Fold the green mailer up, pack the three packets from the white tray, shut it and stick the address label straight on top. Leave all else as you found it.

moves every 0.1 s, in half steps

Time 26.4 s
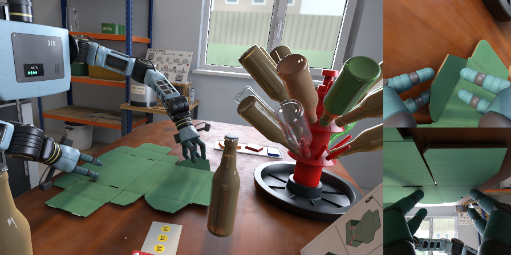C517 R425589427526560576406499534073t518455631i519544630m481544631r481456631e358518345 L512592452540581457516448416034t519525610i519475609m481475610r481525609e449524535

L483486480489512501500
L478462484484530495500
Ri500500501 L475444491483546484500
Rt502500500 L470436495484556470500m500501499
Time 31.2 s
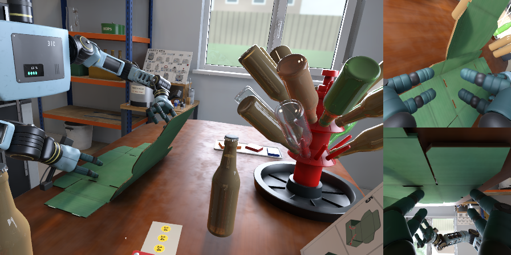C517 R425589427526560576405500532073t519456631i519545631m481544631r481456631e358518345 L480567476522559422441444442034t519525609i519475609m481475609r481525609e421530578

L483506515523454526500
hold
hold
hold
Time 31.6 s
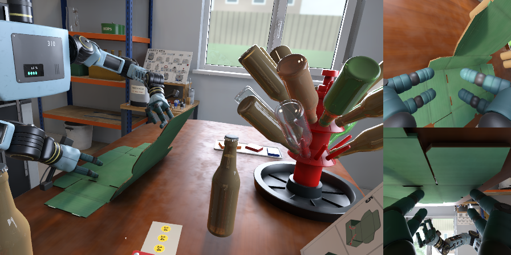C517 R425589427526560576405500532073t519456631i519545631m481544631r481456631e358518345 L479568478528566431456445429034t519525609i519475609m481475609r481525609e421526580

hold
Rt502502501
R496504497t503488501i500512501m500512500r500488500
R494480497t503480500i500521500m500518500r500482500
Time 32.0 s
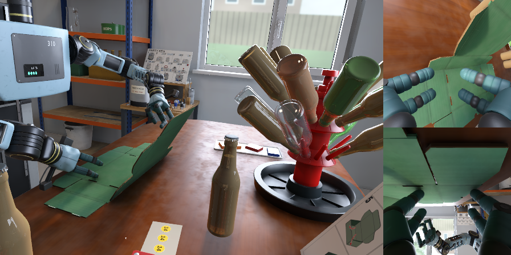C517 R425588427526560576405500532079t519453632i519549632m481549632r481451632e358518345 L479568478528567431456445429034t519525609i519475609m481475609r481525609e421526580

R500462496497508504500t504477499i500522499
R513450500493520513500t502482497i500511499e497466495
R522458504487536523500t498497499i500501499e520462499
R533476508483548532500t497504501
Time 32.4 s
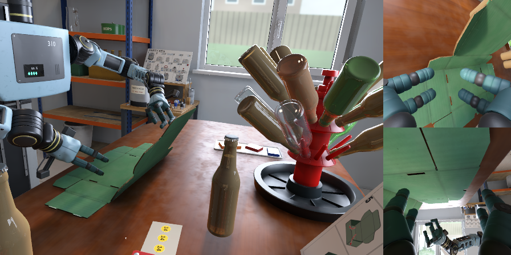C517 R427582427530566569410495544112t521434630i519563631m481562631r481438631e357514344 L479568478528567431456445429034t519525609i519475609m481475609r481525609e421526580

R541490510479556538500t497506501
R546498510477560539500
R549500508477562539500
R549500508476564537500
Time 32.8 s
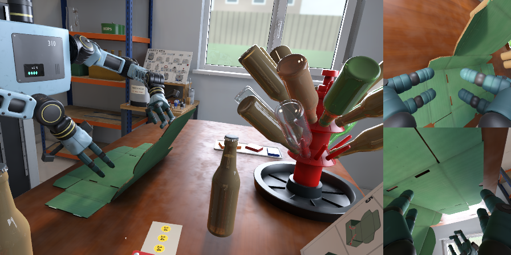C517 R434582428533580550431484571107t518438631i519562631m481562631r481438631e368510346 L479568478528567431456445429034t519525609i519475609m481475609r481525609e421526580

R549500508476564537500
R549502508476564537500e604486545
R549502508477564539500
R549502508476562540500
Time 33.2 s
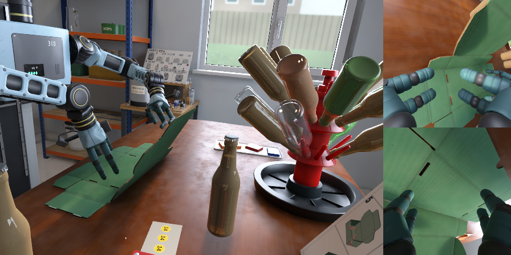C517 R442583428527592528464483592107t518438631i519562631m481562631r481438631e385508352 L479568478528567431456445429034t519525609i519475609m481475609r481525609e421526580

R548502509476562540500
R548502509476562540500
R548502509477562539500
R548502509477560539500
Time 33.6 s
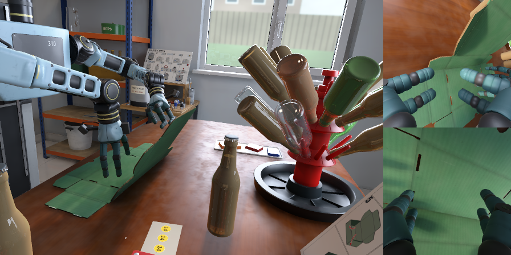C517 R450584429511599508501492600107t518438631i519562631m481562631r481438631e400507363 L479568478528567431456445429034t519525609i519475609m481475609r481525609e421526580

R538510507481550533500
R523524506488532520500
R510536502 L486504498505490506500
R502540499 L464514496514470518500
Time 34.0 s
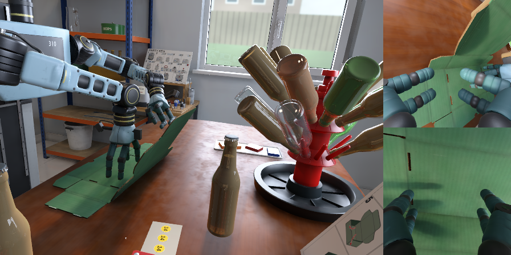C517 R454588430500600500520500598107t518438631i519562631m481562631r481438631e408509373 L478568478528568432459445427034t519525609i519475609m481475609r481525609e421526580

R499538498 L445524495522450529500
R499534498 L438530494527438535500
R497528499 L436530495529432534500
L436530495527430535500
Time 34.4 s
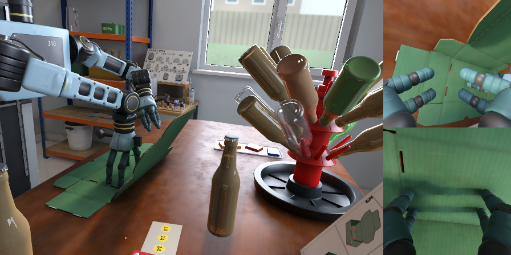C517 R454592430500600500520500598108t518438631i519562631m481562631r481437631e409512374 L468574478533582454495452412034t519525609i519475609m481475609r481525609e423530576

R504512507500496500500 L430532491525430534500
R516510523500492500500r500501500 L423536486520428535500
R526510536500488500500e524506542 L410538479511426530500
R531510542500486500500r500502500e529504551 L399542471500422522500
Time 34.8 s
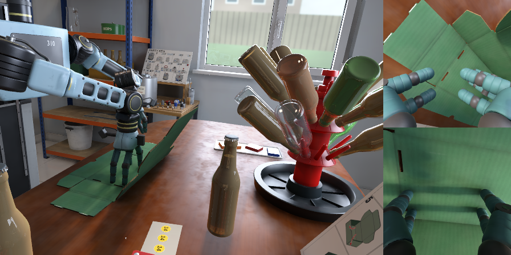C517 R457592433500600500516500599108t519437631i519561631m481561631r481436630e410512377 L455580476531592475539464415034t519525609i519475609m481475609r481525609e428539566

R524510537500488500500r500503501e521508541 L388542462486424512500
Rt500502501e515506528 L381542454474426502500
Rr500504501 L383536448468432494500e496548444
Rt500503501m500501499 L389530447466440491500e563480427
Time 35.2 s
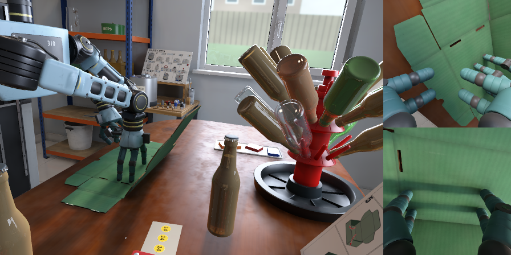C517 R460592437501600500512499599109t519436631i519561631m481561631r481437630e413512381 L437586469540589477569455443034t519525609i519475609m481475609r481525609e425551557

L413524459470452491500e606428413
Rt500504501r500504501 L450518481481470494500e591424432
Ri500501501 L480512497492484497500
R499510503t500504501r500504502
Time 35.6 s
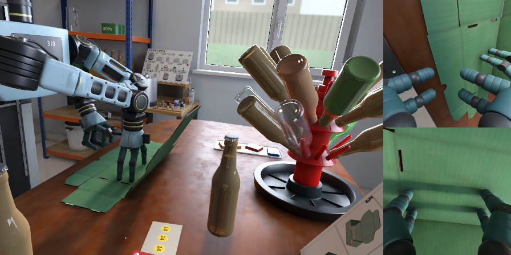C517 R460592436500600500512500599109t519437631i519562631m481561631r481438630e413512382 L428589465548584475575446461034t519525609i519475609m481475609r481525609e438542546

R499510503500498500500t500505501m500501500r500504502 L499502503
hold
Ri500501500r500505502 L501500502
Rt499504501
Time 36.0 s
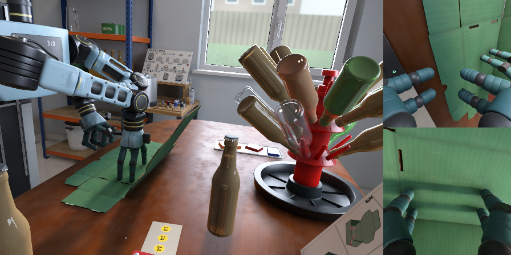C517 R460592436500600500512500599107t519439631i519562632m481562631r481438631e413512382 L428589465547585476575447461034t519525609i519475609m481475609r481525609e439541545

Rt499503501
hold
L499498503
Ri500500499m500501501
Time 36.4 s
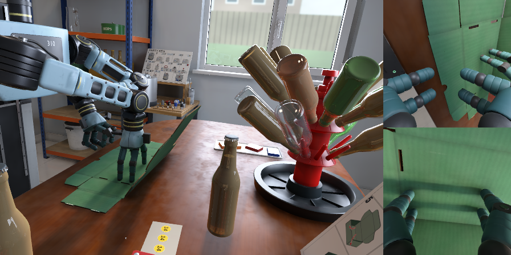C517 R460592436500600500512500599107t519439631i519562632m481562631r481438631e413512382 L428589465547585476575447461034t519525609i519475609m481475609r481525609e439541545

L498498501
Rt499502501m500500501
Rr500506501
hold
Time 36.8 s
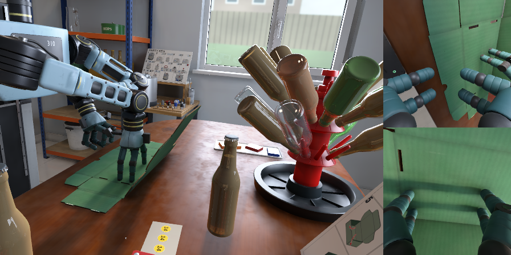C517 R460592437500600500512500599107t518439631i519562631m481562632r481438631e413512382 L428589465547585476575447461034t519525609i519475609m481475609r481525609e439541545

R499512503 L500502500
R499518503t500502501i500501500 L503518496e508492494
R498524501498498501500 L504540491e516484483
R500526500 L507542492e517482480
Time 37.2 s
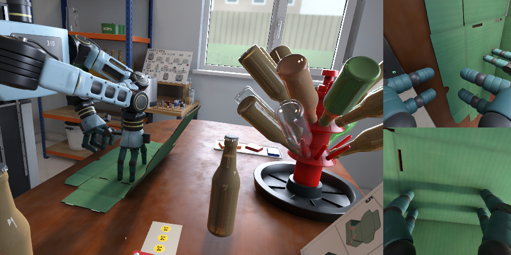C517 R460592437501600500512500599107t519438631i519562631m481562632r481439631e413512382 L428592464548585476575447461034t519525609i519475609m481475609r481525609e440540544

Rm500500499
Rr500504501 L512512496
Rr500503501 L518504495
R497526499 L524502494
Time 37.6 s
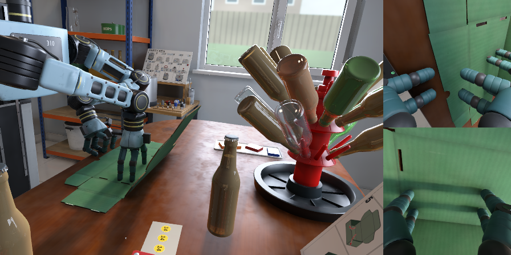C517 R460592437500600500512500599107t519439631i519562631m481562630r481439631e413512382 L430594463547585476575447461033t519525609i519476609m481476609r481525609e441538542

L528502492
Rm500499501r500503502 L522502495i500499501m500499501
hold
Ri500500501 L512500496504500498500
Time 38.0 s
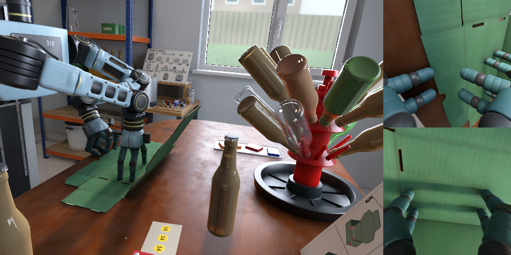C517 R460592437500600499512500599107t519439631i519562631m481562631r481439631e413512382 L432594463547585476575447461034t519525609i519475609m481475609r481525609e442538543

Rr500502501 L512500496509500495500m500499501
Rt500501501 L512500496515500494500e510496468
L512500496517502493500e513490460
L512498496519502493500e515486456
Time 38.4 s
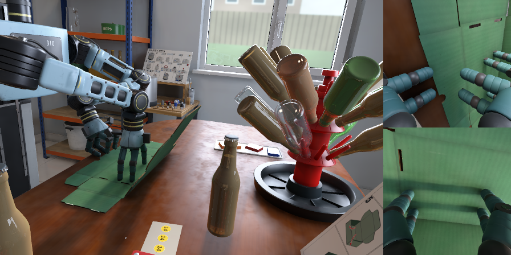C517 R460592437500600500512500599108t519438632i519562631m481562631r481439632e413512382 L432594463549585483574449457036t519525609i519473611m481475609r481525609e443537539

L511498494518502491500i500502499e516482453
Rr500501501 L511496494526500489500i500503498e519476432
L511494494536500486500e522462408
Rr500501500 L512492494544500481500i500504496e520452386
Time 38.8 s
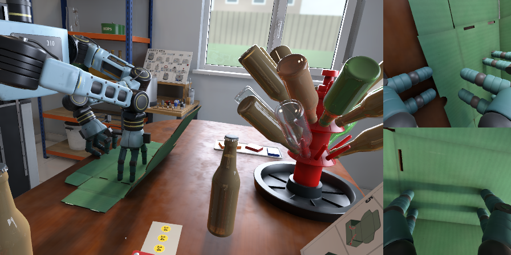C517 R460592437500600500512500599108t519438632i519562631m481562631r481439632e413512382 L432593463554584496572451450036t519525609i519472612m481475609r481525609e446534528

R497526499498498501500t499500500m500498501r500501500 L513492491546500480500i500505496e512446381
Rt500504501i500492502m500492502r500507502 L512492494537500485500e506454407
Rt500509502i500484503m500484503r500515503 Li500506495e501472445
Rt500512503i500480504m500480504r500519504
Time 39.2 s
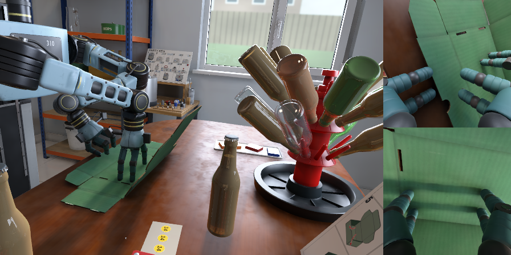C517 R460592437500600500512500599107t519438631i519561631m481561631r481439632e413512382 L433592463560579512569456442036t519525609i519473611m481475610r481525609e447527513

Rt500511502i500482503m500482503r500517503 L510500497504502498500
Rt500508502i500486503m500487503r500513503 Li500506494
Rt500505501i500491502m500491502r500508502 Lm500500499
Rt500502501i500495502m500496502r500504501 L512500496500494500500e501494497
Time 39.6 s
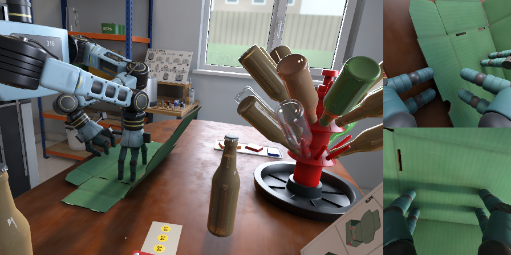C517 R460592437501600500512500599103t519441632i519560631m481559632r481442632e413512382 L433592463561579512568457441034t519525609i519475609m481475610r481525609e447527512

Rt500501500i500497501m500497501r500502500 L516500501501476502500i500505495e500488487
Ri500498501m500498501r500501500 L520500503501458502500i500505496e501476477
Rt500499500m500499500 L522500504502446504500e502466470
Ri500499500r500499500 L523500506500440504500i500503498e502460470
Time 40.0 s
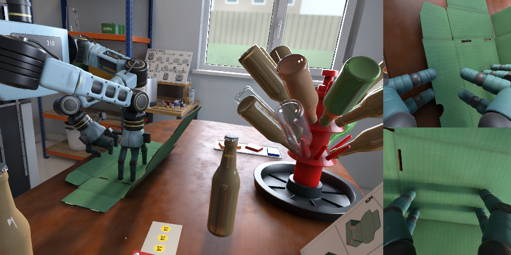C517 R460592437501600500512500599104t519441632i519560631m481559632r481442632e413512382 L435592464555579526580458458030t519525609i519479606m481474610r481525609e447524509

Rm500500501 L522498509500436504500i500498502e502460474
L518498509500436504500i500496503e501468479
Rm500501500r500499500 L518498509500436504500i500496503m500501499e500486491
Ri500500501 L517498507499444503500
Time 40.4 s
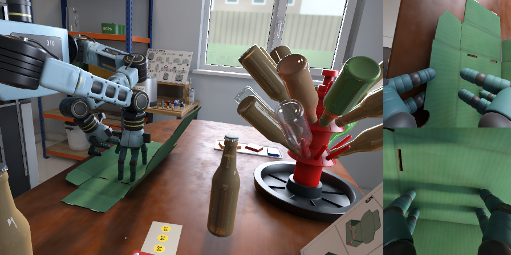C517 R460592437501600500512500599104t519441632i519560631m481560632r481441632e413512382 L437592466542580543591460487031t519525609i519477607m481473611r481525609e447519505

L513500504499460503500i500497502
L510500506493480499500i500497503m500503497
L505500513476494497500i500495504m500504497
L505498518458508497500
